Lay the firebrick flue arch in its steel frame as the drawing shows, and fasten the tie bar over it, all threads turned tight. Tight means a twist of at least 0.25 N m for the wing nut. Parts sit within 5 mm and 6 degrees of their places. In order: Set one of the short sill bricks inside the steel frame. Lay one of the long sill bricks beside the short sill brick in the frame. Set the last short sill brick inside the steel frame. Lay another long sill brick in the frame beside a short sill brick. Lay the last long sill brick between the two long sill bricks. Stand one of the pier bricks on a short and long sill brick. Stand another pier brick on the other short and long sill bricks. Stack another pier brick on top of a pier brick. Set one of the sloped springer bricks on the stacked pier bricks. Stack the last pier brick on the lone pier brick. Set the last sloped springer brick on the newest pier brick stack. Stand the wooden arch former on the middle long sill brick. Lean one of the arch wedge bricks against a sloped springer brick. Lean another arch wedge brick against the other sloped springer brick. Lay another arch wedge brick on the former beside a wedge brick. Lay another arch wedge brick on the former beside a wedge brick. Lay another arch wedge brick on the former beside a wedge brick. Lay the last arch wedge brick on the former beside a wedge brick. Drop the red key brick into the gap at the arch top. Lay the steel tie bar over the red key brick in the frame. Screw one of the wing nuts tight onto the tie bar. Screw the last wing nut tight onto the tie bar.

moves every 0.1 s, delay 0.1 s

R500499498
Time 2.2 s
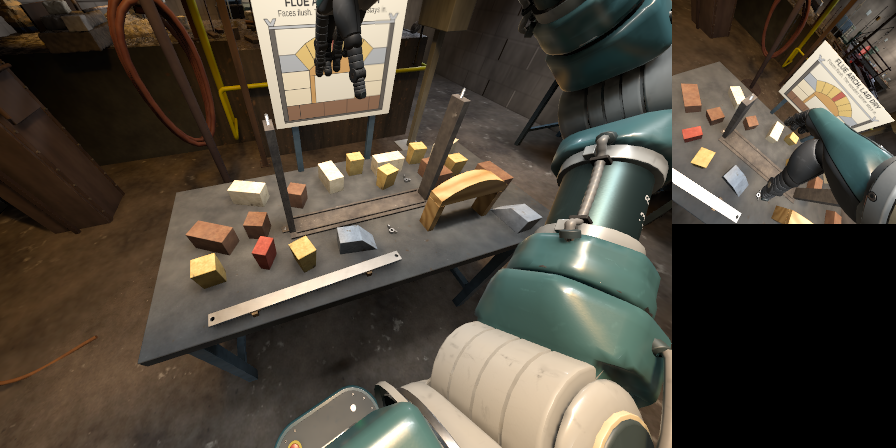C548 R500527350500600499452501588096t515488623i521606624m504606625r487607622l472604602e581523315

R500497498
R499492499e501494500
R499486499e501486500
R499479498e502481500
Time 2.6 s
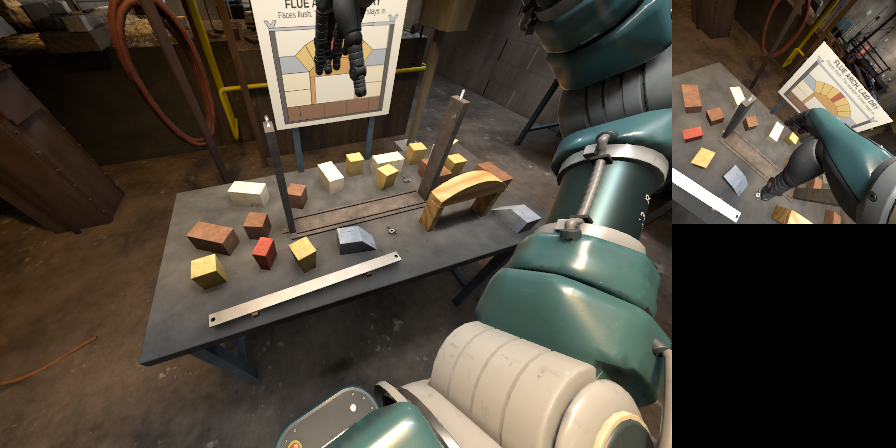C548 R500526350500600499452501588096t515488623i521606624m504606625r487607622l472604602e581523315

R500474498e500478500
R500473498e499477500
R499475498e500478500
R499477499e501479500
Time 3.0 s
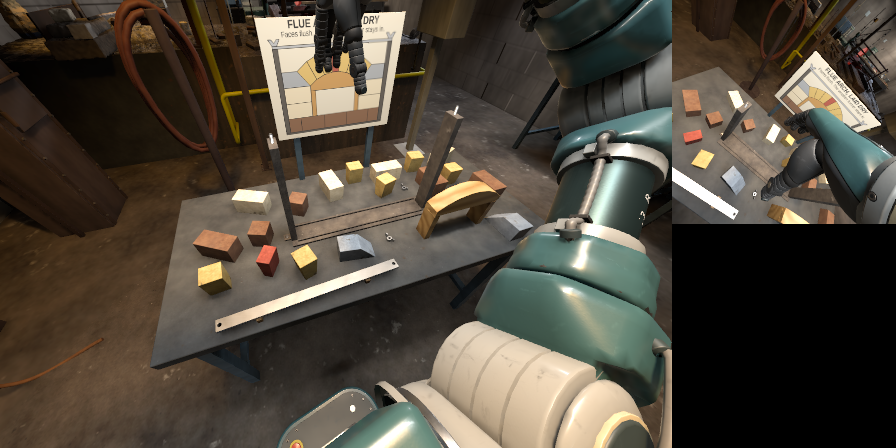C548 R500525350500600499452501588096t515488623i521606624m504606625r487607622l472604602e580522315

R500477499e501479500
R500477498e501479499
R500480498e502481499
R499481498e502482500
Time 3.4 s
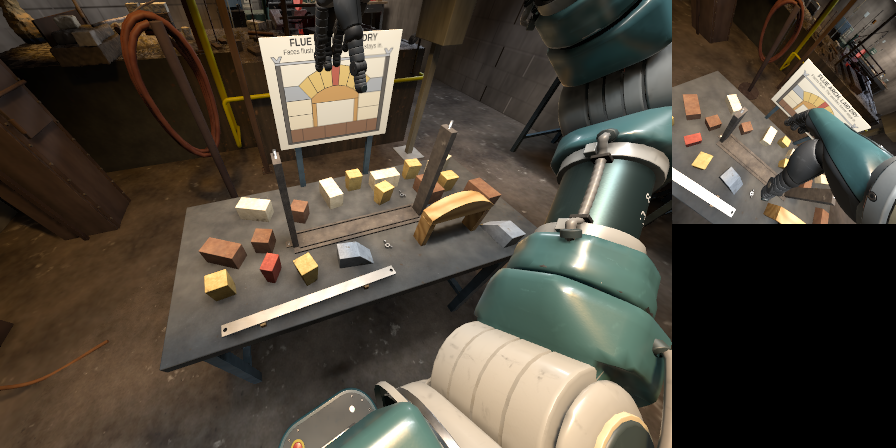C548 R500525350500600499452501588096t515488623i521606624m504606625r487607622l472604602e580522315

R499479498e501481500
R499479498e501481500
R500482498e503482500
R500488499e504486499
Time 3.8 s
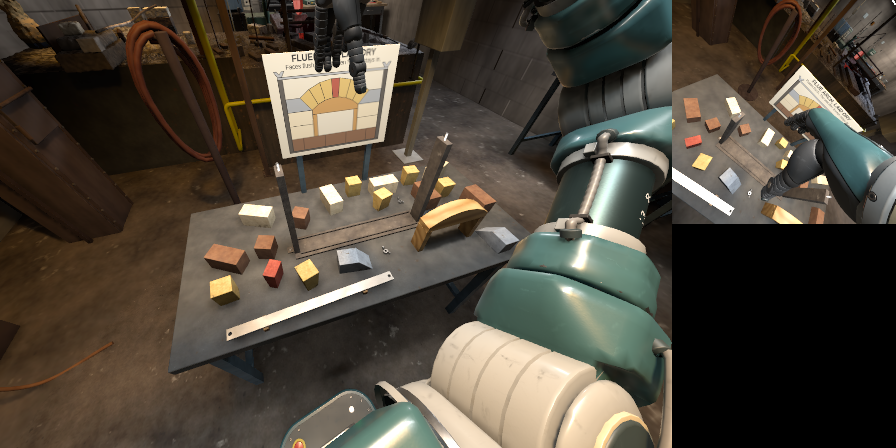C548 R500526350500600499452501588096t515488623i521606624m504606625r487607622l472604602e581522315

hold
hold
R499499498
hold
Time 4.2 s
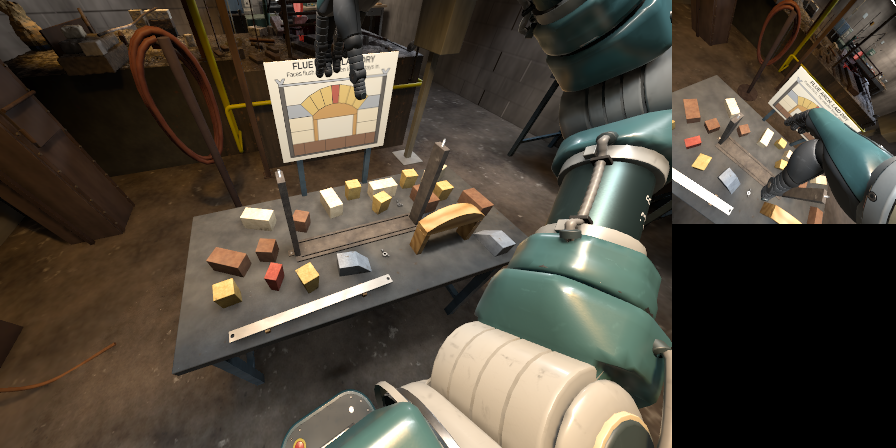C548 R501527350500600499452501588096t515488623i521606624m504606625r487607622l472604602e581522315

hold
hold
R498500498
R496501498500500501500
R493504498499499502500
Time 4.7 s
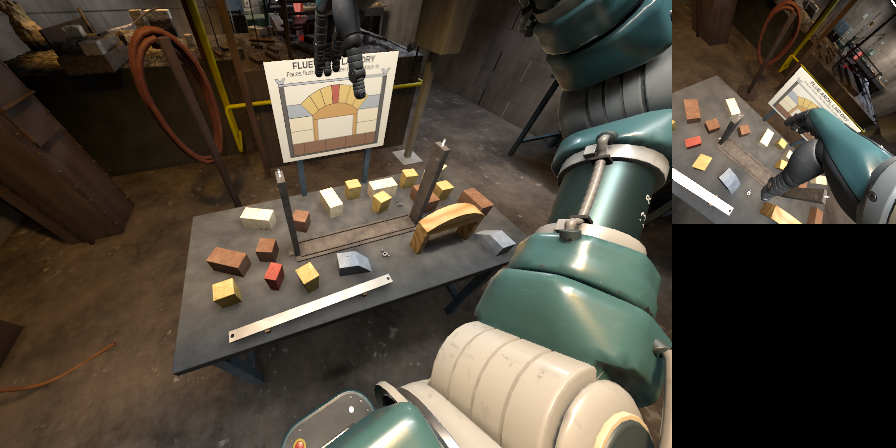C548 R500527350500600499452501588096t515488623i521606624m504606625r487607622l472604602e581522315

R491506498499499503500
R488509498498499504500e504503499
R484511497497498506500e503502499
R482513495496498507500e503503499
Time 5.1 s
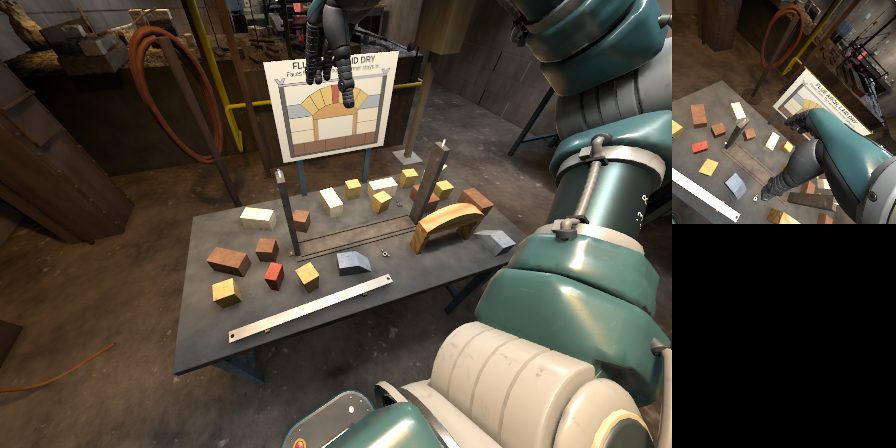C548 R496530349495600497451501587096t515488623i521606624m504606625r487607622l472604602e581523316

R479517494496498508500e503505500
R477519493495498509500e503505500
R476520491493498510500e503505500
R475521489491498511500e504506500
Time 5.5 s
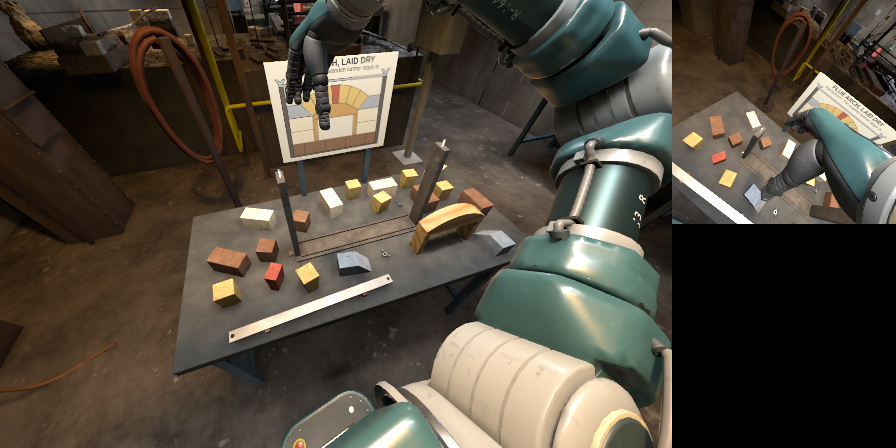C548 R486538347483598489448501586096t515488623i521606624m504606625r487607622l472604602e582524316

R474523487490499512500e504507500
R473524485488500514500e503507500
R473524483486500515500e504508500
R473523480484500516500e505508500
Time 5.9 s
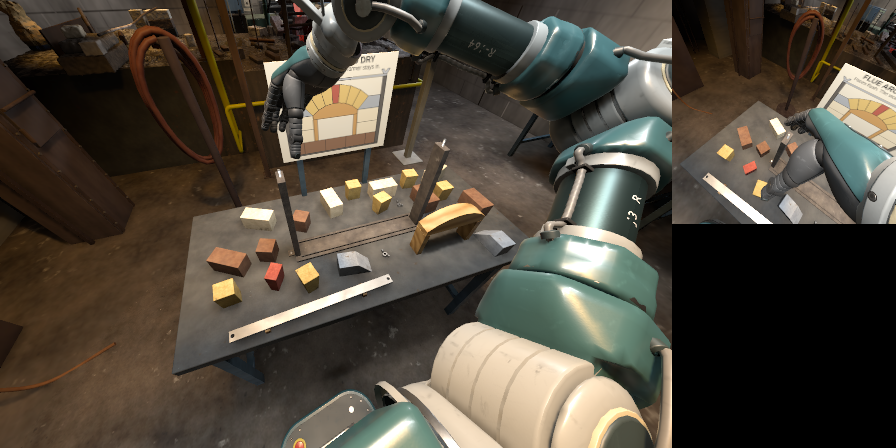C548 R474548341466590473447505584096t515488623i521606624m504606625r487607622l472604602e582526316

R475523478483502516500e506508499
R477522478481503517500e505508499
R478520477478504518500e505509499
R481517478476506518500e505509499
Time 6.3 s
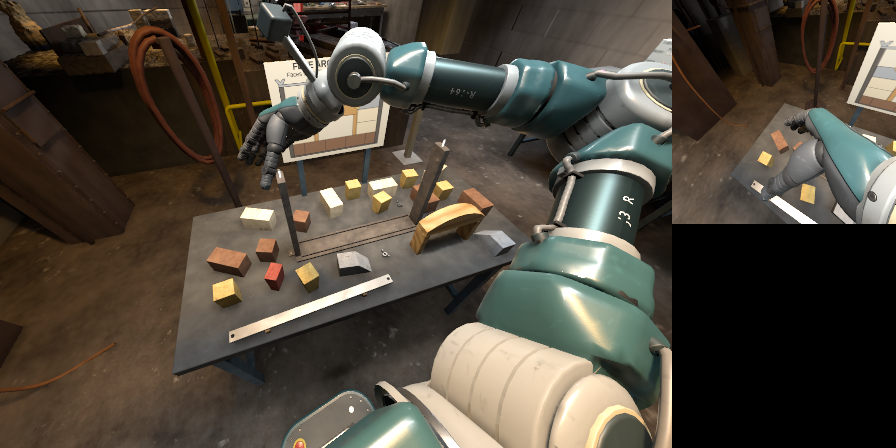C548 R463557332445569453447515583096t515488623i521606624m504606625r487607622l472604602e584529316

R484515479474508518500e506510499
R487510481471510519500e506510499
R488494488463515522500e505507498
R487467502453519523500e503504499
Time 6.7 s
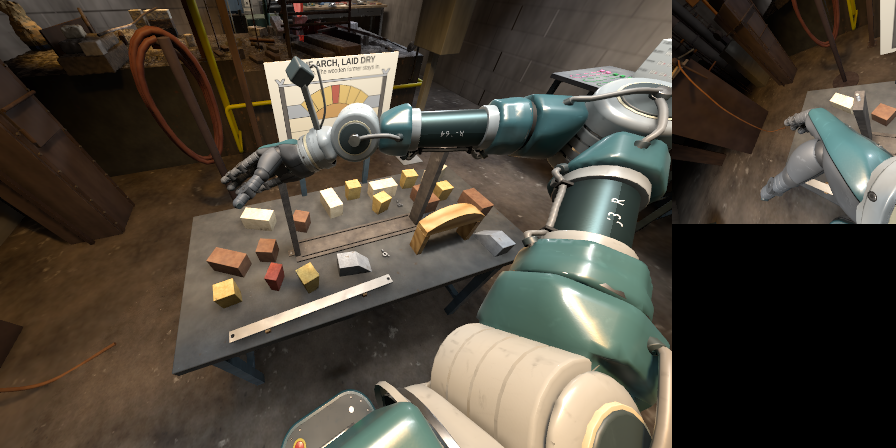C548 R456560324424528442451535580096t515488623i521606624m504606625r487607622l472604602e585532316

R489444514447520523500
R492435522444519522500
R497436525443516522500
R502441527442513523500
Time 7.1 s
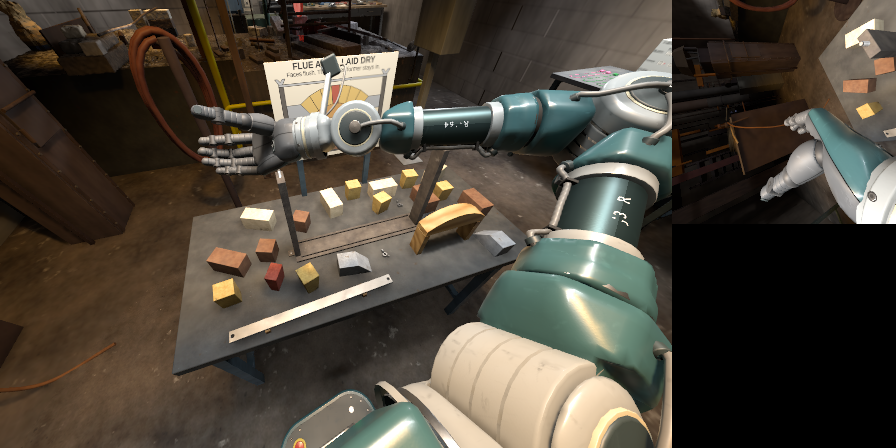C548 R452535333412462473453573550096t515488623i521606624m504606625r487607622l472604602e585530315

R507447529441512524500
R510454529441510525500
R512462526441507526500
R512469524441505527500e500498499
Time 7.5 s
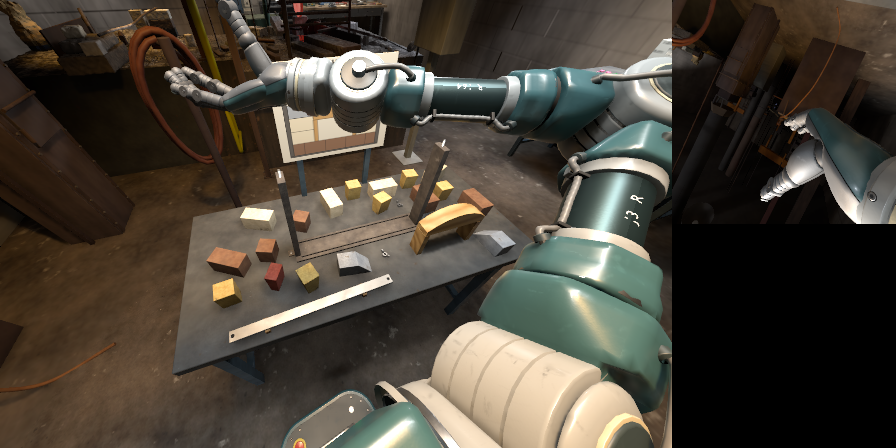C548 R456513349433435536429570494096t515488623i521606624m504606625r487607622l472604602e585528314

R513474521442504527500e500493497
R512479516444503527500e500493497
R511485511445502527500e501495497
R510490507446501527500e501496497
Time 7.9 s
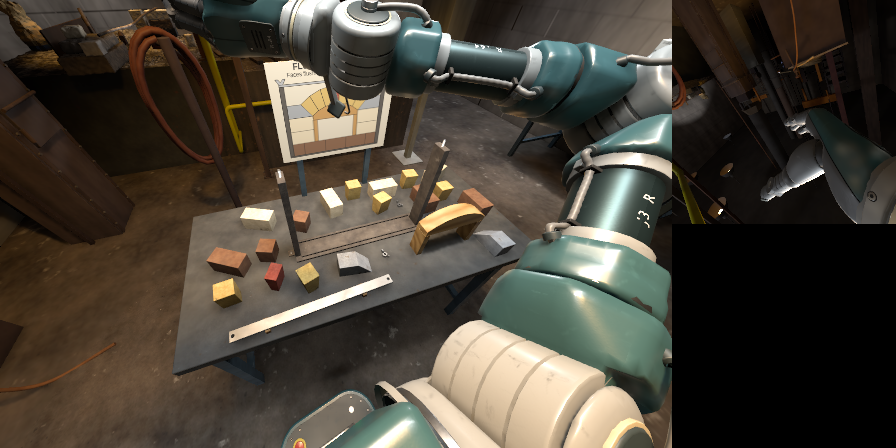C548 R462504360458467585409513461096t515488623i521606624m504606625r487607622l472604602e585525314

R508492502447501526500e501495497
R507496498449501525500e501495497
R506501497450503524500e501496497
R508509499451506523500e501496497
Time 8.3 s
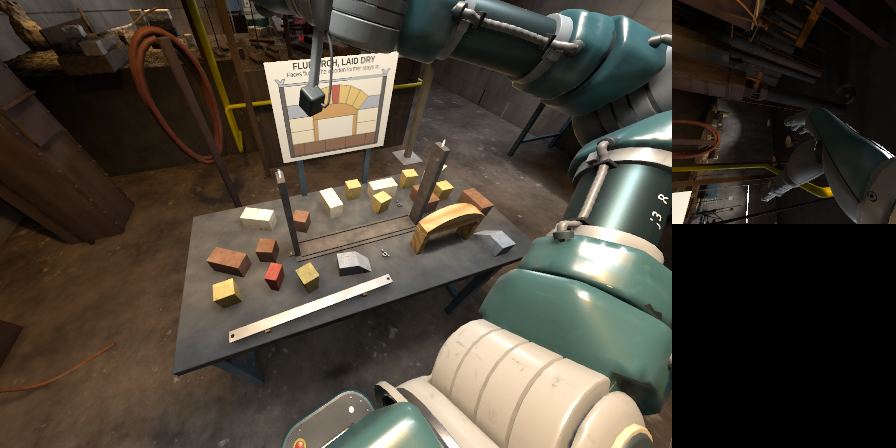C548 R467504361464523590416451478096t515488623i521606624m504606625r487607622l472604602e584522312

R510517501452509520500e502496496
R512523501454512517500e503497496
R513532499456515513500e502498497
R515539498461517506500e501497498
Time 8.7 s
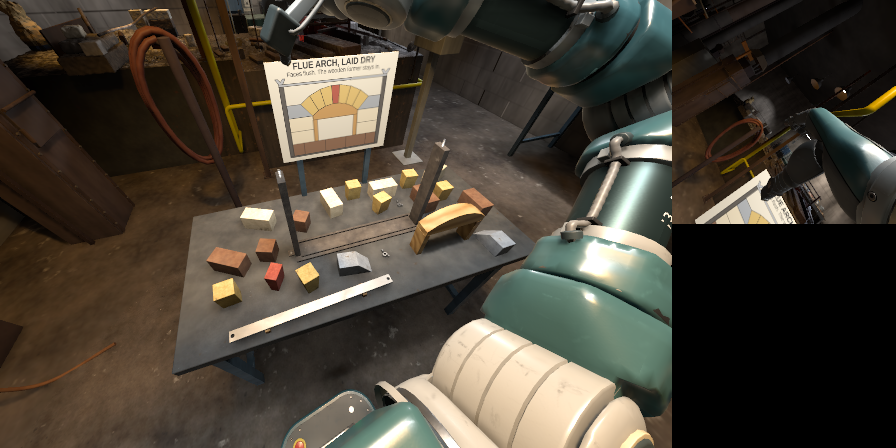C548 R471514361463568564435432534096t515488623i521606624m504606625r487607622l472604602e585520311

R517544497467517499500e500498499
R518544494473516494500e499499500
R519540492478514492500e499499500
R519535490480513492500
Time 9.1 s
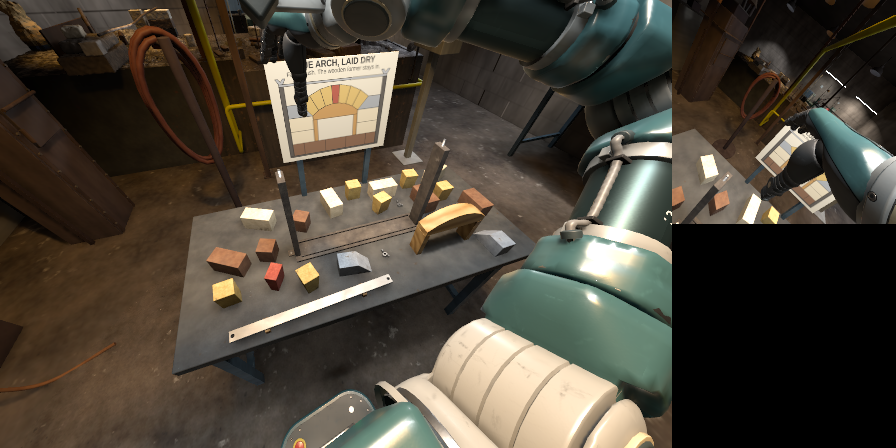C548 R481536358478592531450462578096t515488623i521606624m504606625r487607622l472604602e585519310

R518530488482512492500
R516527487485510492500
R515522488487509492500
R513518489489508493500
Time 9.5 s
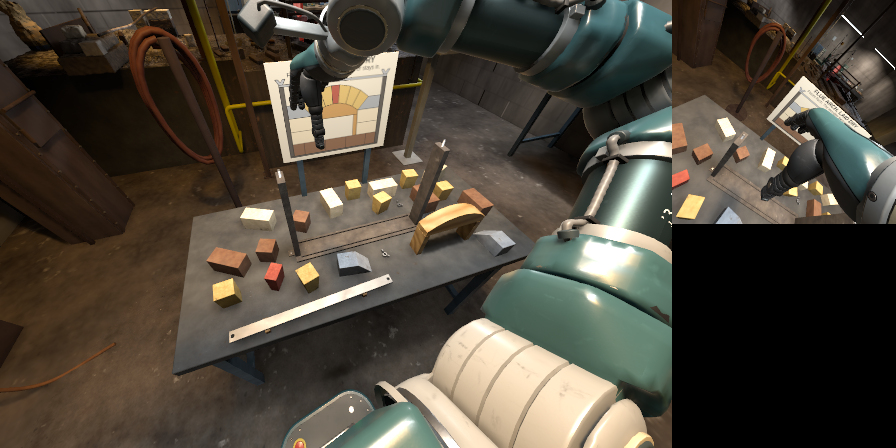C548 R488547353491599513460484590096t515488623i521606624m504606625r487607622l472604602e584519311

R511514490491507494500
R509510491494505496500
R506507493496503497500
R504504495497502498500
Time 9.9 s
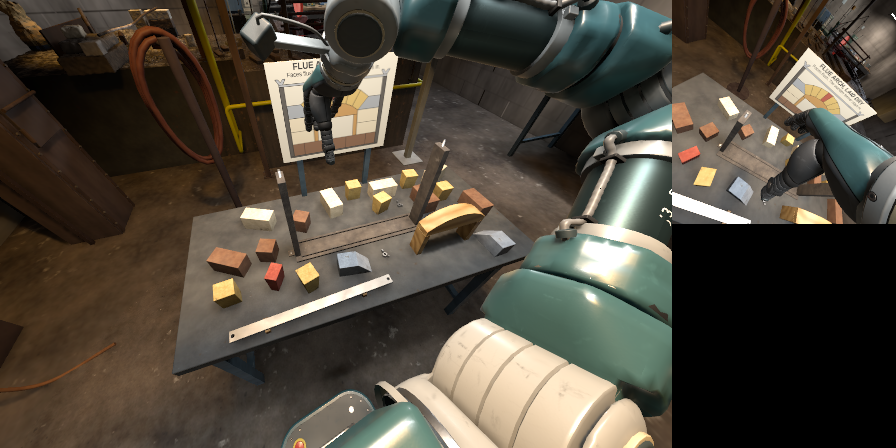C548 R493553349498600502468498595096t515488623i521606624m504606625r487607622l472604602e584519311

hold
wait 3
R499499498
R499499497
hold
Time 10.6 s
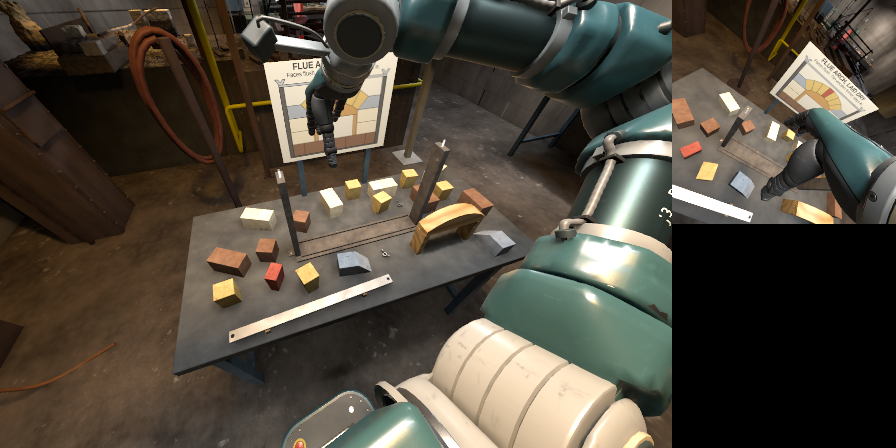C548 R494553348500600500469500595096t515488623i521606624m504606625r487607622l472604602e584519311

hold
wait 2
Rr500497501
Ri501500500m501500500r500476499l501488505
Ri502500500m502500500r501442481l505457504
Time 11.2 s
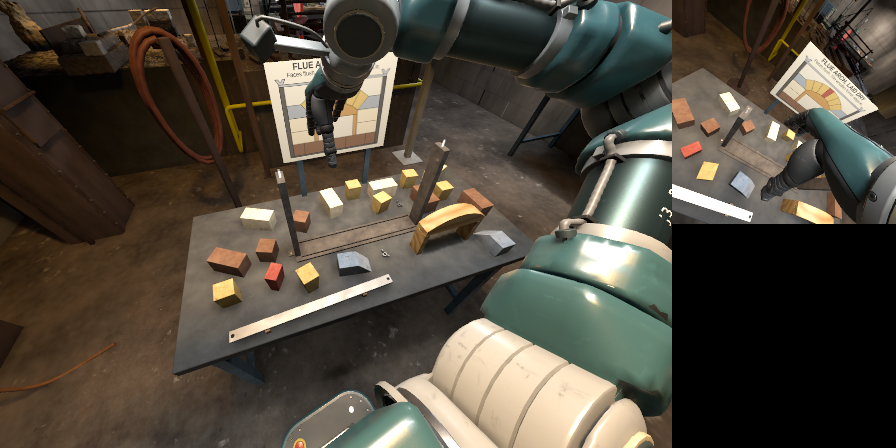C548 R494553348500600500469500595096t515488623i521606624m504606625r488599623l472602604e584519311

Ri502500500r502440455l507437480
Rr502463451l505450456
Rr501489468l503478458
Rr501499489
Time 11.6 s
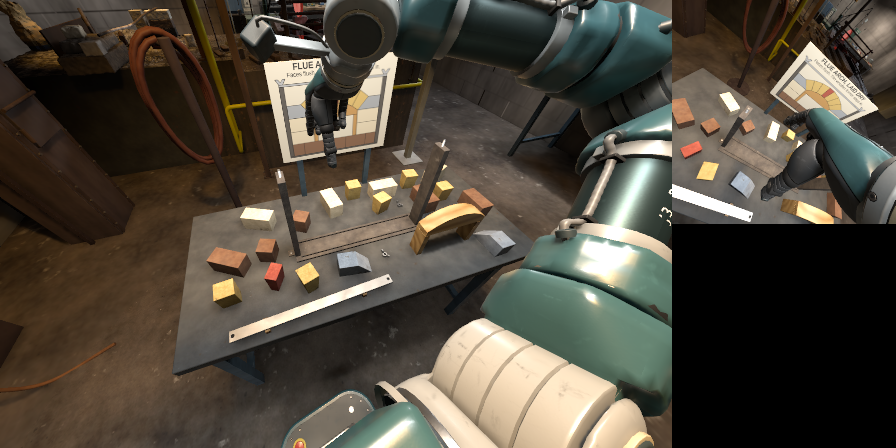C548 R494553348500600500469500595096t515488623i523606624m506606625r489540576l478537575e584519311

Rl500502493
R497498498t500503501i501493501m500496500r500501495l500501496
R490494500t500509501i501492501m500490500l500501497
R480493501t500511501i500493501m500489500
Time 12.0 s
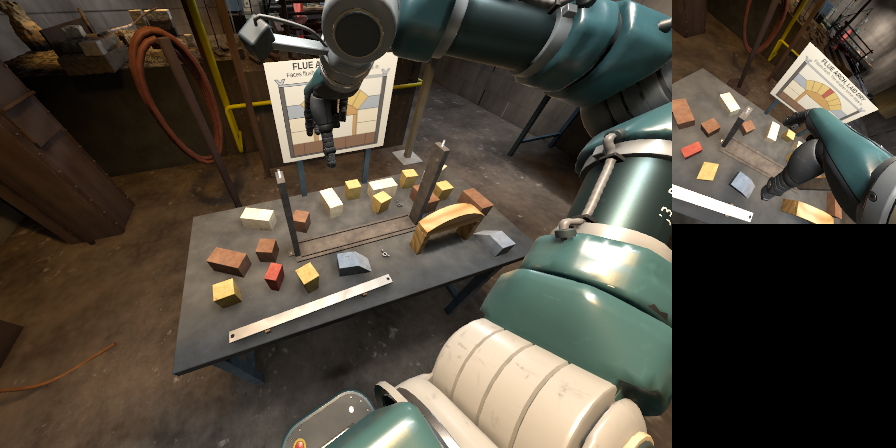C548 R492552348499600500469500595094t515491624i524599625m506602625r490540567l478539560e582517312

R467502501t500506500i500496500m500495500r500500499e473482508
R456512499t500501500i500498500
R448522496t500509501i500494500m500495500r500500498l500500499
R446529494500500500500t500501500i500499500m500498500r501500500l501500500
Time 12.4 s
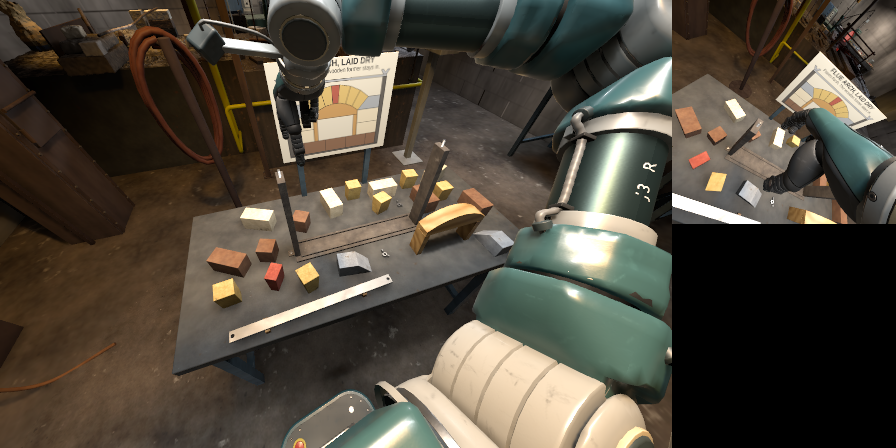C548 R478555349500600500469500595083t515497624i524595625m506596625r490540566l479539560e572511315

R448535494r500500501e450496516
R452540495r500500501e452501514
R457546498e454508515
R463550501e457515515
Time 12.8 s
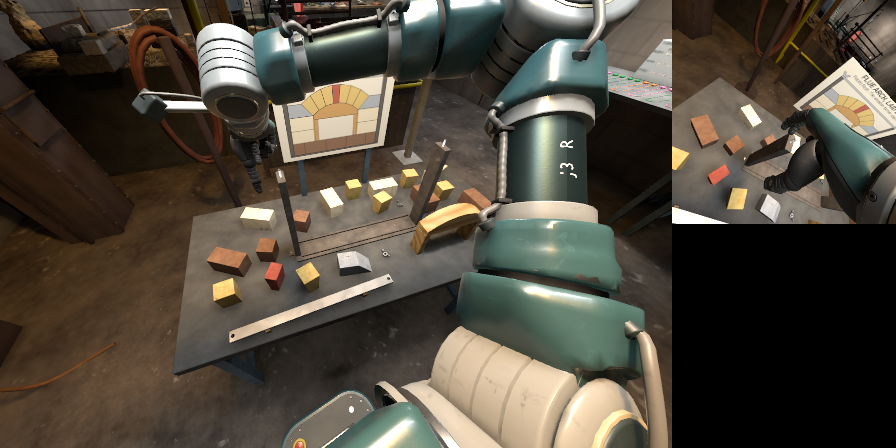C548 R457571347501600500469501595080t515499624i524594626m506594625r490540566l479539560e550508322

R469554504500502501500e462521515
R475557507500503502500e466526514
R482559511499506503500e472531514
R487560513499509505500e476535513
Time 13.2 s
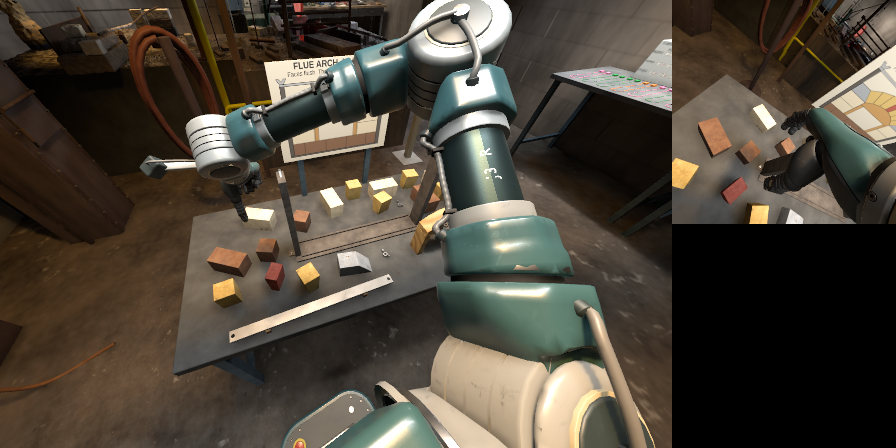C548 R445595350499600499472501596080t515499624i524594626m506594625r490540566l479539560e533516328

R491560515499511506500e480538512
R494561516499512506500e482540510
R497561517500513506500e484542508
R499560516500512505500e486542506
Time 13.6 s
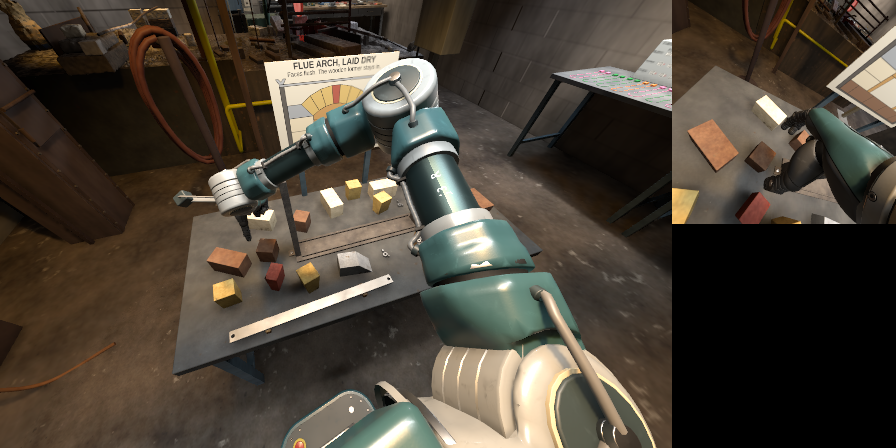C548 R440624357490599498490501600080t515499624i524594626m506594625r490540566l479539560e522536334

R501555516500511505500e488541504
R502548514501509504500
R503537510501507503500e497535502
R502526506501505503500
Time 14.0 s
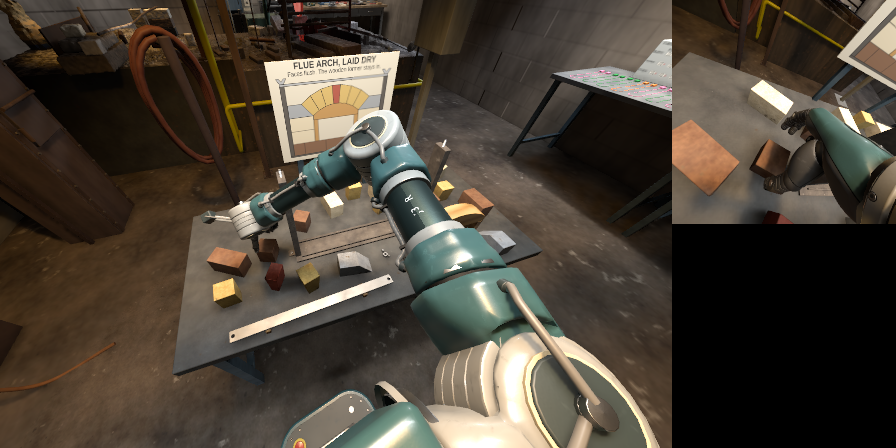C548 R441644363485599500502501600080t515499624i524594626m506594625r490540566l479539560e518549335

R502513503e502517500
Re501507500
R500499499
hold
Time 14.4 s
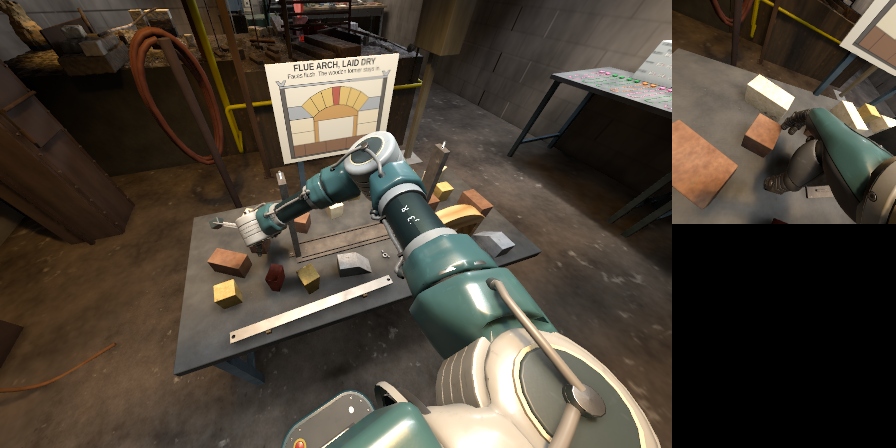C548 R441649364483598501506500600080t515499624i524594626m506594625r490540566l479539560e519557335

hold
R497492504
R492486509500501499500
R483488516500503499500
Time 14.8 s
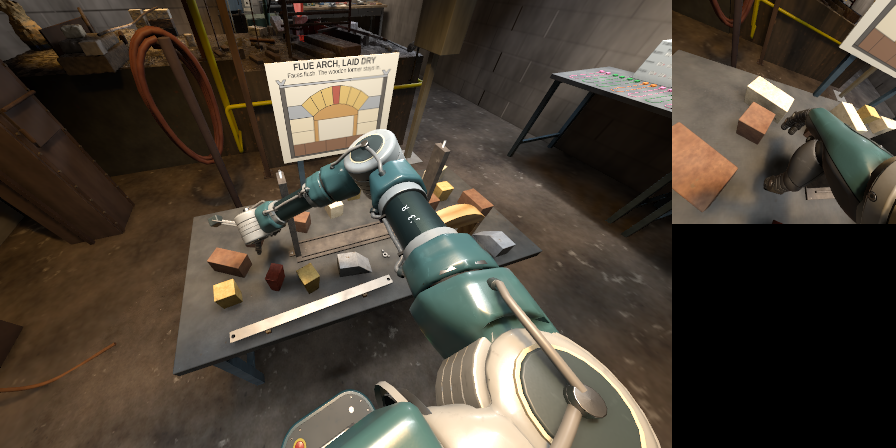C548 R440647366483598501506500600080t515499624i524594626m506594625r490540566l479539560e519556335

R477497520500503499500
R480508517500502499500
R488514510500502500500
R495511503
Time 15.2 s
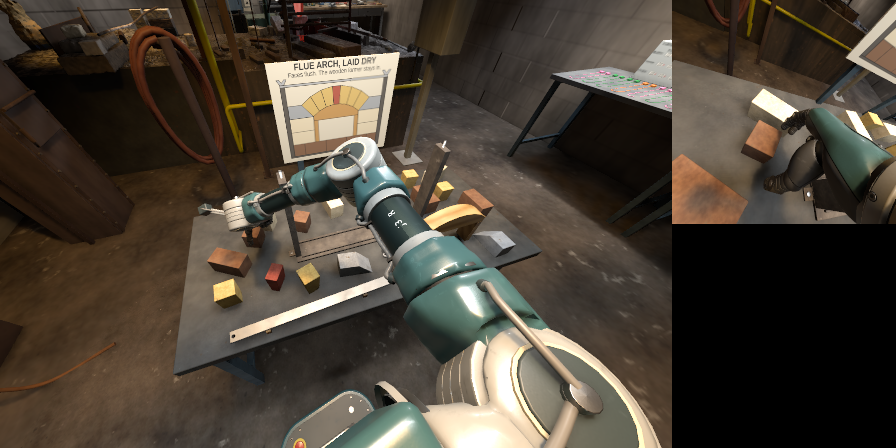C548 R432648373485599501509501600080t515499624i524594626m506594625r490540566l479539560e511559333

hold
R500499499
hold
hold
hold
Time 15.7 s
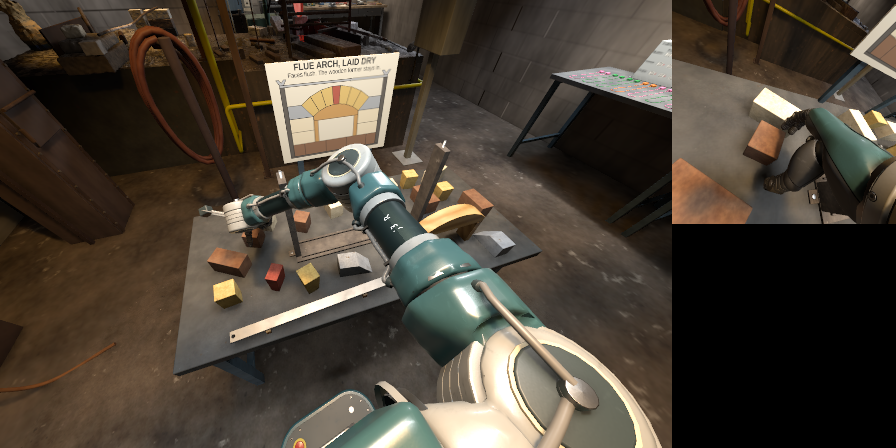C548 R431650374484599501510500599080t515499624i524594626m506594625r490540566l479539560e509561332

hold
R500500500
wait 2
R500499498
hold
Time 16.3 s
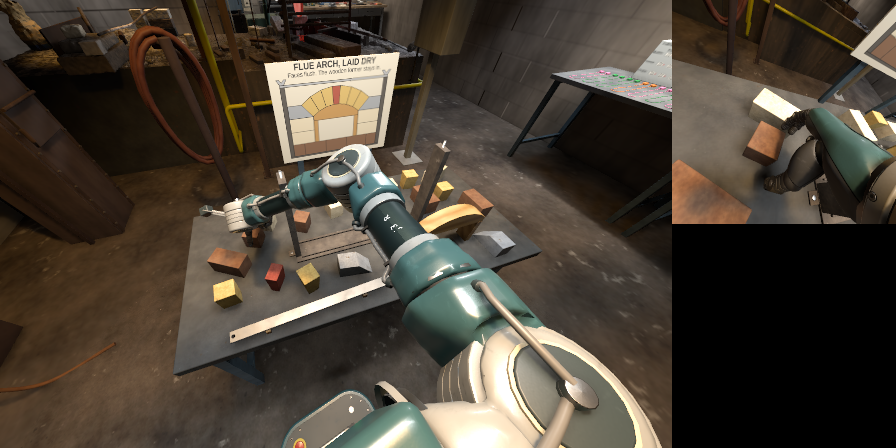C548 R431650374484599501510500599080t515499624i524594626m506594625r490540566l479539560e509562332

R500494499
R500485499
R500474499e504482502
R500466498
